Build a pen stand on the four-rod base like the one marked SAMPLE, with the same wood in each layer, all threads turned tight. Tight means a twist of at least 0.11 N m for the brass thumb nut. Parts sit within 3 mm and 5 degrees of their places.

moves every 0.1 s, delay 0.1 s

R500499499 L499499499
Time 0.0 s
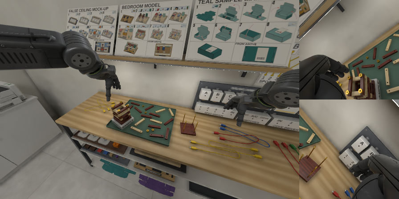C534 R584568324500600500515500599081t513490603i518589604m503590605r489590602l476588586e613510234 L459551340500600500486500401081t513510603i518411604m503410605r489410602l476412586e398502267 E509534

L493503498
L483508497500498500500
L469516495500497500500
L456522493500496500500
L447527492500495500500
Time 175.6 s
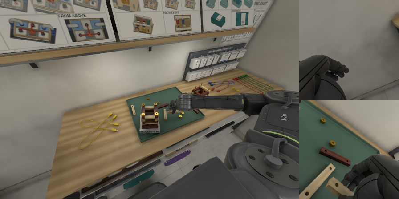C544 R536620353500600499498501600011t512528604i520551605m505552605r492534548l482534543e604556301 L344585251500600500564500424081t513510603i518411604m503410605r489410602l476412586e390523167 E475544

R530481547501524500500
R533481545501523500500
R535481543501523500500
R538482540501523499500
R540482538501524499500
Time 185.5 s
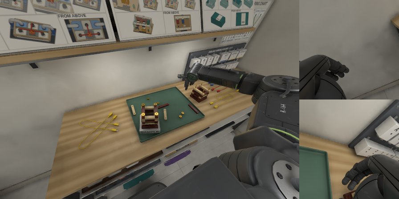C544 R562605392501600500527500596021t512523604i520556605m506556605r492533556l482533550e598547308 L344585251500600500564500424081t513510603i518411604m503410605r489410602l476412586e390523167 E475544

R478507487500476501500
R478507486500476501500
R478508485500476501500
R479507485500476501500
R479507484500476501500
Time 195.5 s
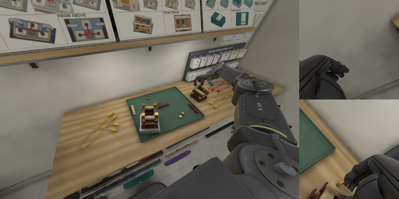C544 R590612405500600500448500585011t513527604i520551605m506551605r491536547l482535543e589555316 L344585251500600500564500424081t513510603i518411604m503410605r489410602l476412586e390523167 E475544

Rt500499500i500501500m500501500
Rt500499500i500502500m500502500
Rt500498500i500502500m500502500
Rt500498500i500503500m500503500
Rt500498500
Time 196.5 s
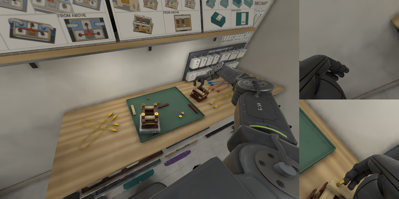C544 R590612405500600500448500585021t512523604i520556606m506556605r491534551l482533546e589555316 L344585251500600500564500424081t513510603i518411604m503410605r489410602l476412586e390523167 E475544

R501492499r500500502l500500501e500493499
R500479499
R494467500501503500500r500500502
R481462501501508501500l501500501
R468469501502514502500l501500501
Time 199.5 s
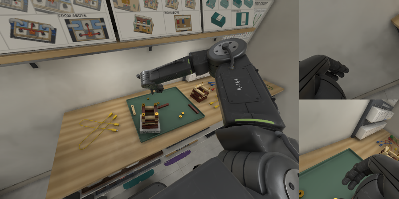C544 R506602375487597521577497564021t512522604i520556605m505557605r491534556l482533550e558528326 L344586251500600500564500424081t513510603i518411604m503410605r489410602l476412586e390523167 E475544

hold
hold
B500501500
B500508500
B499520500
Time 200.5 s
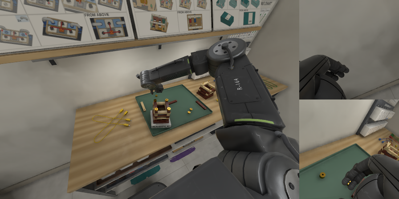C544 R506602375487597520577497564021t512522604i520556605m505557605r491534556l482533550e561528328 L344586251500600500564500424081t513510603i518411604m503410605r489410602l476412586e393523169 E475544

B498542500
B499531500
B499518500
hold
hold
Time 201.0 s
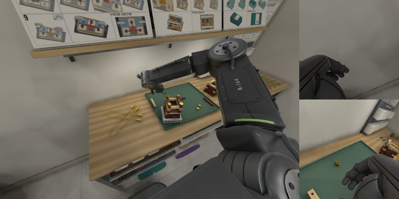C544 R507602376487597520577497564021t512522604i520556605m505557605r491534556l482533550e560528327 L345586251500600500564500423081t513510603i518411604m503410605r489410602l476412586e392523168 E475544

hold
hold
hold
hold
hold
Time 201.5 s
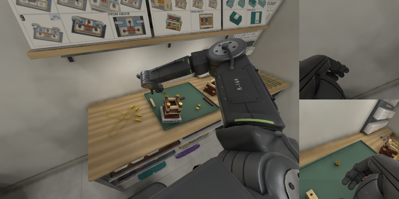C544 R506602375487597520577497564021t512522604i520556605m505557605r491534556l482533550e558528326 L344586251500600500564500423081t513510603i518411604m503410605r489410602l476412586e390523167 E475544

hold
R502510501
R502521501
R502535502
R503544503
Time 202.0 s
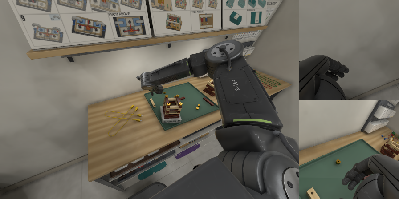C544 R506606376487597520577497564021t512522604i520556605m505557605r491534556l482533550e557530327 L344585251500600500564500424081t513510603i518411604m503410605r489410602l476412586e390523167 E475544

R503543503e489521506
R503535502
R502522501501501501500
hold
hold
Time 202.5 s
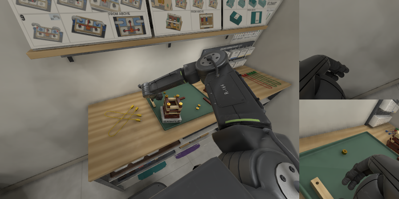C544 R507620377487597520577497564021t512522604i520556605m505557605r491534556l482533550e554537329 L344585251500600500564500424081t513510603i518411604m503410605r489410602l476412586e390523167 E475544

R502501499500500500500
hold
hold
R499509503
R496518505
R496523505
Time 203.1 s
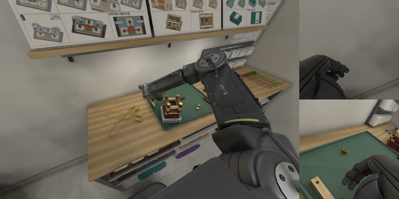C544 R507621377487597520577497564021t512522604i520556605m505557605r491534556l482533550e553538329 L344585251500600500564500424081t513510603i518411604m503410605r489410602l476412586e390523167 E475544

R497522504
R500517502
R503512501
R505508500
R506506501
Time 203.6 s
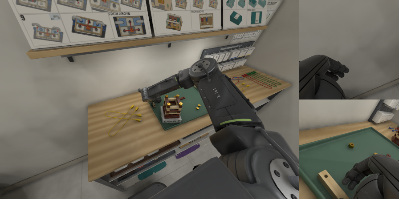C544 R506630379487597520577497564021t512522604i520556605m505557605r491534556l482533550e550544330 L344585251500600500564500424081t513510603i518411604m503410605r489410602l476412586e390523167 E475544

R510504502
R513503504
R511500503e503498500
R507498502
R503490500
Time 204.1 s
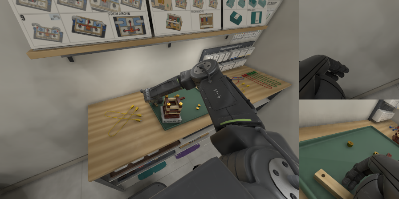C544 R509631380487597520577497564022t512522604i520556605m505557605r491534556l482533550e552545330 L344585251500600500564500424081t513510603i518411604m503410605r489410602l476412586e390523167 E475544

R501482500
R501474499
R501472499
R501478499
hold
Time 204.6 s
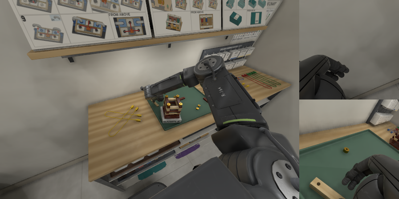C544 R509625380487597520577497564022t512522604i520556605m505557605r491534556l482533550e554541329 L344586251500600500564500423081t513510603i518411604m503410605r489410602l476412586e390523167 E475544

hold
hold
R501499500
hold
R500500502498501499500
R498500505495502497500
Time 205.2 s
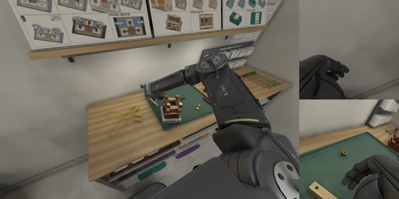C544 R509622380487597520577497564022t512522604i520556605m505557605r491534556l482533550e555540329 L344586251500600500564500424081t513510603i518411604m503410605r489410602l476412586e390523167 E475544

R495501508491503495500
R491502512487505492500
R490502513486505492500
R490502511487505492500
R493501507490504495500e472508500
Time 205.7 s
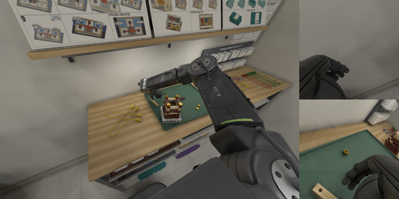C544 R507623383495600508580499560022t512522604i520556606m505557605r491534556l482533550e547542330 L344586251500600500564500424081t513510603i518411604m503410605r489410602l476412586e390523167 E475544

hold
R499499501498501499500
hold
hold
hold
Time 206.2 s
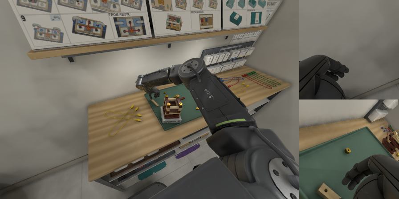C544 R505623385500600499582500557022t512522604i520556605m505557605r491534556l482533550e540544330 L344586251500600500564500424081t513510603i518411604m503410605r489410602l476412586e390523167 E475544

R502510500
R502520500
R502525500
R501523500
R501516499
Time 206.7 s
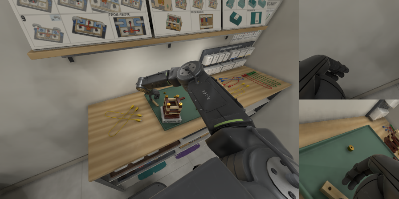C544 R505628385500600499582500557022t512522604i520556605m505557605r491534556l482533550e538547330 L344586251500600500564500424081t513510603i518411604m503410605r489410602l476412586e390523167 E475544

hold
hold
hold
hold
Rt500502500i500497500m500498500
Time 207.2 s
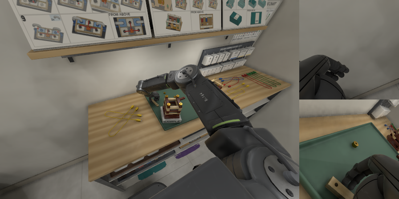C544 R505632385500600499582500557022t512522604i520556605m505557605r491534556l482533550e538550330 L344586251500600500564500424081t513510603i518411604m503410605r489410602l476412586e390523167 E475544

Rt500504500i500494500m500496500
Rt500504500m500496500
Rt500504500i500496500m500495500
Rt501500500m500498500
Rt501506498i499495498m500498499r500500499
Rt501514495i499492497m499495497r500500497l501500498
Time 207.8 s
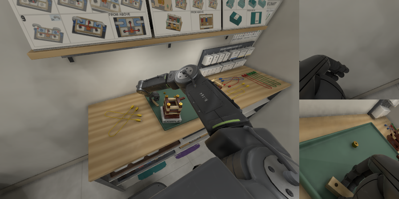C544 R505632385500600499582500557014t513525605i520551606m506552605r491534556l482533550e538550330 L344586251500600500564500424081t513510603i518411604m503410605r489410602l476412586e390523167 E475544

Rt502519493i498490496m499493496
hold
Rm500493497r500500498l501500498
Rr500500498
Rr500500498l500500498
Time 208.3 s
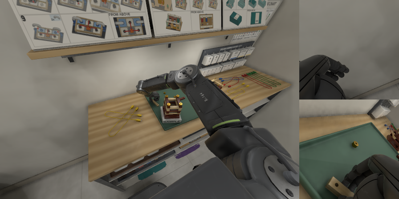C544 R505632385500600499582500557011t512527604i519550605m505551604r491533553l483533547e538550330 L344586251500600500564500424081t513510603i518411604m503410605r489410602l476412586e390523167 E475544

R502497500500499500500t502517494r500500498l500500498
R505487500500498500500
R510477500500496500500r500500498l500500498
R525473502500490500500
R539475503500483500500e547474497
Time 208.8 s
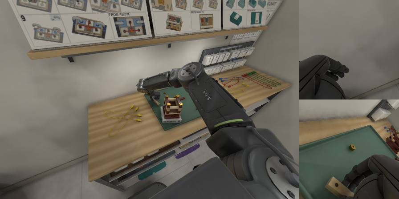C544 R507628385500600499580500560011t512527604i519550605m505551604r492533550l482533544e540548330 L344586251500600500564500424081t513510603i518411604m503410605r489410602l476412586e390523167 E475544

R550479504500478500500r500501498l500501499
R554482504500476501500e567485488
R555483504500475501500e573498483
R555484504500475501500e574509478
R555484504500475500500e571515473
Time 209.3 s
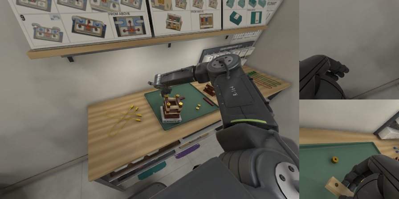C544 R527619387500600500558500582011t512527604i519550605m505551604r492534548l482534543e564540327 L344585251500600500564500423081t513510603i518411604m503410605r489410602l476412586e390523167 E475544

R556484505500476500500e565515469
R556484505500476500500
R556484505501476500500
R556484504501475500500
R556484504501475500500
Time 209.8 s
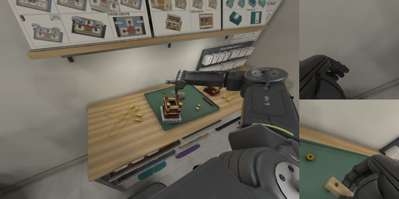C544 R549613390500600499526501596011t512527604i519550605m505551604r492534548l482534543e590544315 L344586251500600500564500423081t513510603i518411604m503410605r489410602l476412586e390523167 E475544

R556484505501475500500
R555484505500475500500
R555484505500475500500
R555484505501475500500
R556484504501476500500
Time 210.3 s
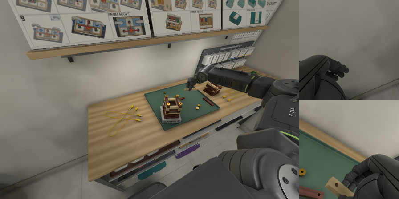C544 R571607392500600499491501600011t512527604i519550605m505551604r492534548l482534543e603547303 L344585251500600500564500423081t513510603i518411604m503410605r489410602l476412586e390523167 E475544

R556483504501476500500
R555484505501475500500
R554484505501475500500
R546486504501478500500
R536487503501482500500
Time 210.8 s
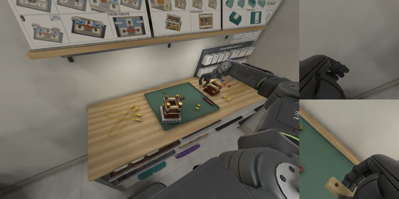C544 R594601394500600499458501591011t512527604i519550605m505551604r492534548l482534543e605548301 L344585251500600500564500423081t513510603i518411604m503410605r489410602l476412586e390523167 E475544

R523491501
R511495500501494499500
hold
R501499499
hold
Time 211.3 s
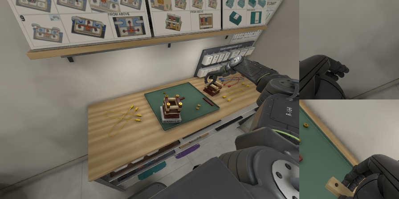C544 R602598395500600500447500585011t512527604i519550605m505551604r492534548l482534543e601548305 L344585251500600500564500423081t513510603i518411604m503410605r489410602l476412586e390523167 E475544

R500500499500500500500
hold
R500499499
hold
B500496500
B500486500
B500471500
B500459500
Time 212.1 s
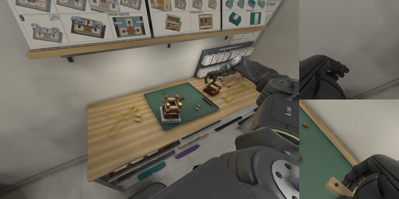C544 R602597396501600500447500585011t512527604i519550605m505551604r492534548l482534543e603548306 L344586251500600500564500423081t513510603i518411604m503410605r489410602l476412586e391523168 E475544

B500451500
B500449500
B500452500
B500460500
B500473500
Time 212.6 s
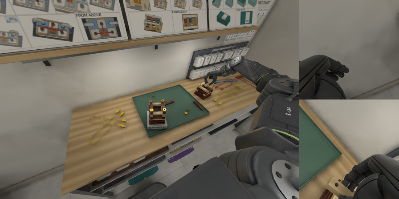C544 R601599395500600500447500585011t512527604i519550605m505551604r492534548l482534543e600548304 L343585251500600500564500423081t513510603i518411604m503410605r489410602l476412586e388523167 E475544

B500488500
hold
hold
hold
hold
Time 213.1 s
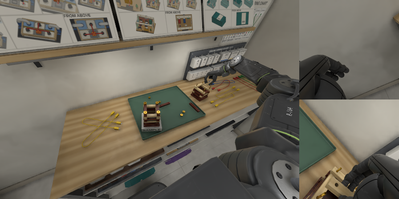C544 R601598395500600500447500585011t512527604i519550605m505551604r492534548l482534543e602548305 L343586251500600500564500424081t513510603i518411604m503410605r489410602l476412586e390523167 E475544

hold
hold
hold
hold
R500506497500502500500
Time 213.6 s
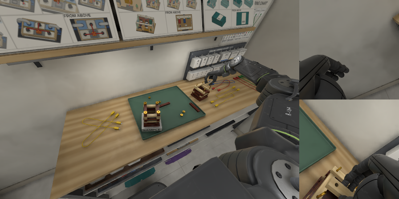C544 R601598395500600500447500585011t512527604i519550605m505551604r492534548l482534543e601548305 L344585251500600500564500423081t513510603i518411604m503410605r489410602l476412586e389523167 E475544

R502513496501505500500
R502516496
R502513497
R501510498
R500508498
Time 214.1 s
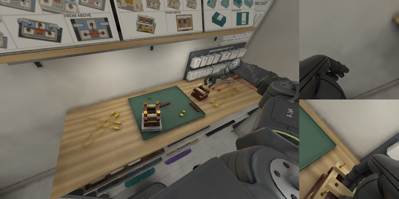C544 R602603395500600500450500587011t512527604i519550605m505551604r492534548l482534543e603549303 L344585251500600500564500424081t513510603i518411604m503410605r489410602l476412586e390523167 E475544

hold
hold
hold
Rt501517494i499490496m499494498r500501499l500501500
hold
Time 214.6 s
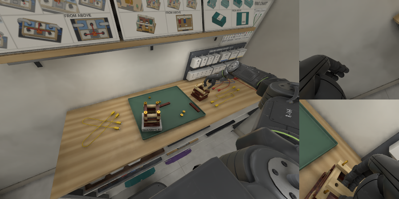C544 R602605394500600501451500587011t512527604i519550605m505551604r492534548l482534543e603550303 L344585251500600500564500423081t513510603i518411604m503410605r489410602l476412586e390523167 E475544

hold
hold
Rr500501500
R500499498
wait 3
R500503498
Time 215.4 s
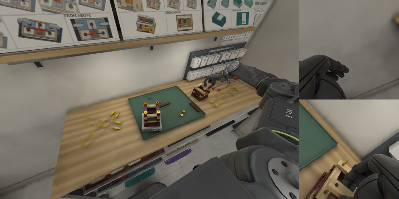C544 R602605394500600501451500587011t512527604i520550605m505551605r492536547l481535543e603550303 L344585251500600500564500424081t513510603i518411604m503410605r489410602l476412586e390523167 E475544

R500507498
R500512499
R500513499
R500514499
R500517499499500500500t503517495
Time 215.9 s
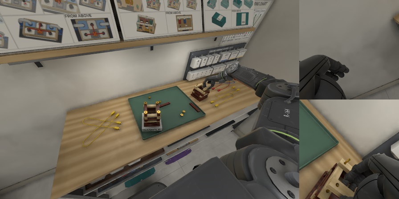C544 R602607395500600501451499587011t511527603i520550605m504551604r492536547l481535543e603550304 L344586251500600500564500424081t513510603i518411604m503410605r489410602l476412586e390523168 E475544

hold
hold
Ri499495499m500496498
Rm500497499
Ri499496499
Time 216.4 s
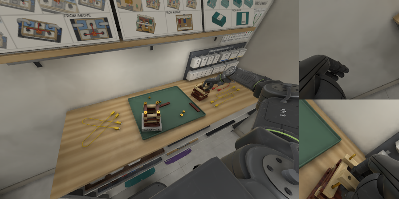C544 R602612394500600500451500587000t513538601i519544603m504545602r492536547l481535543e602552304 L344585251500600500564500424081t513510603i518411604m503410605r489410602l476412586e389523167 E475544

Rt500490503i501506502m501505503r500498506l501498505
Rt500488504i501508502
Rt500488504i501507502
Rt500494502m500503501
Rt500494500i500507500m500508501r500500502l500500501
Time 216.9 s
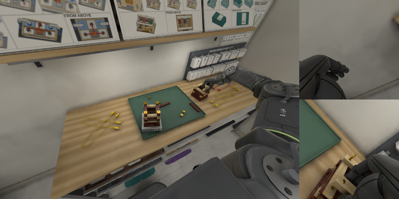C544 R602611394500600500451500587011t512526605i520551606m505549605r492534553l482533548e602552304 L344585251500600500564500424081t513510603i518411604m503410605r489410602l476412586e390523167 E475544

Ri500507500m500508500l500500501
Rt500496499r500500502l500500501
Rl500500501
Rl500500501
hold
hold
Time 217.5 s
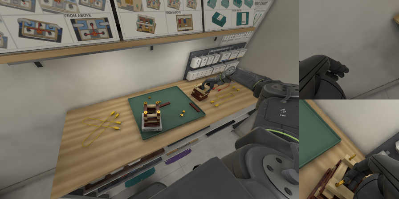C544 R602611394500600500451500587024t512521604i520558606m505557605r492534555l482533550e602552304 L344585251500600500564500424081t513510603i518411604m503410605r489410602l476412586e390523167 E475544

R500486499t500501500i500499500m500499500
R498473498
R487465497
R472468495500501500500
R455483494
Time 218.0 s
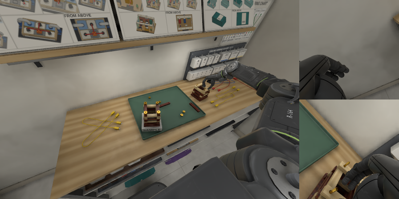C544 R600604394500600500451500587022t512522604i520557606m505557605r492534555l482533550e603550303 L344585251500600500564500424081t513510603i518411604m503410605r489410602l476412586e390523167 E475544

R443500492500502500500
R436513492500502500500
R433518491500502501500
R432520491500502501500
R432520490
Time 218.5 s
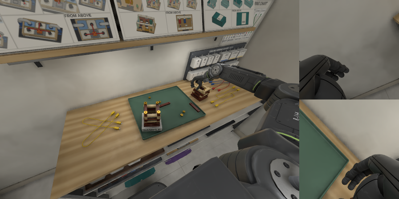C544 R576605391501600500453500588022t512522604i520557606m505557605r492534555l482533550e605549300 L344585251500600500564500424081t513510603i518411604m503410605r489410602l476412586e390523167 E475544

R432521490500502501500e487497516 Le500500500
R432521490e483496520
R432520490500502501500e478496524
R432521490500502501500
R432521491
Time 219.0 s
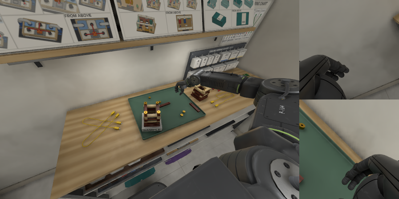C544 R548614388501600500456501590022t512522604i520557606m505557605r492534555l482533550e600549307 L344586251500600500564500424081t513510603i518411604m503410605r489410602l476412586e390523167 E475544

R434521491501502501500
R443518492
R454514493
R471508495500501500500
hold
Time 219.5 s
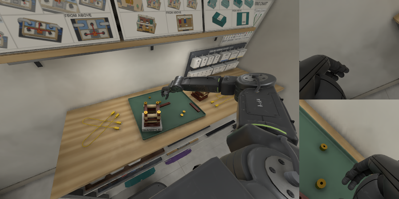C544 R525622385500600500458500591022t512522604i520557606m505557605r492534555l482533550e588550317 L344586251500600500564500424081t513510603i518411604m503410605r489410602l476412586e390523167 E475544

hold
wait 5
R501500500
hold
hold
hold
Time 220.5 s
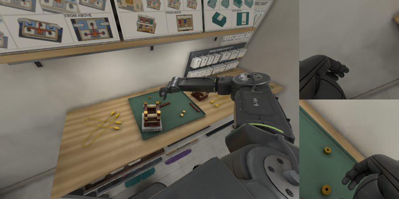C544 R522623385500600500458500591022t512522604i520557606m505557605r492534555l482533550e586550318 L344586251500600500564500424081t513510603i518411604m503410605r489410602l476412586e390523167 E475544

R501511499
R502521498e495505503
R503526498
R502523498
R503515497
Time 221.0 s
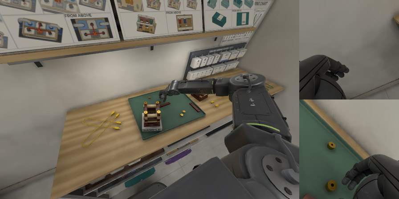C544 R523629384500600500458500591022t512522604i520557606m505557605r492534555l482533550e585552319 L344586251500600500564500424081t513510603i518411604m503410605r489410602l476412586e390523167 E475544

R503507494
R505502491
R506500487
R509500483
R510500480
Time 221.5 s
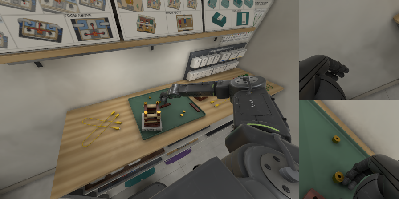C544 R524632381500600500458500591022t512522604i520557606m505557605r492534555l482533550e586553318 L344586251500600500564500424081t513510603i518411604m503410605r489410602l476412586e390523167 E475544

R509499482500500501500
R506498486
R504492492
R502485497
R501475499
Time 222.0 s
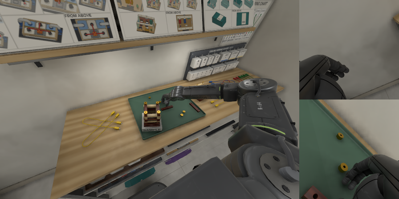C544 R527631376500600500458500591022t512522604i520557606m505557605r492534555l482533550e591554314 L344586251500600500564500423081t513510603i518411604m503410605r489410602l476412586e390523167 E475544

R500470499
R500476499
hold
hold
hold
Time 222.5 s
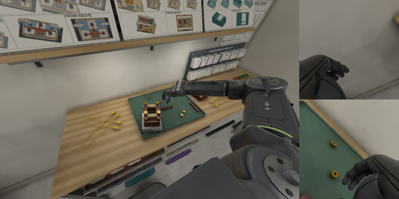C544 R527622376500600500458500591022t512522604i520557606m505557605r492534555l482533550e594551313 L344586251500600500564500424081t513510603i518411604m503410605r489410602l476412586e390523167 E475544

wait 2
R500501499
R500502500500499500500
hold
R500501500
hold
